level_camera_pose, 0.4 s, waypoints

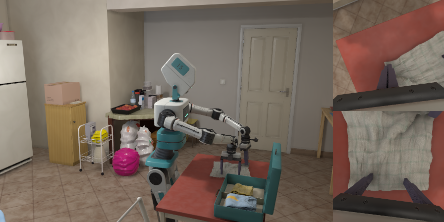R 460 882 1982, 0 100 0, 94 0 -35, 110. L 621 865 2150, 8 100 -5, -53 0 -85, 2. Base. Camera 895, 0 21 98, 100 0 0
R615720745500600500594500465110 L655716787508600495447500415002 B500500500

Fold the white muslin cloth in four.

R612721739500600500594500465110 L654717783509599496454500411000
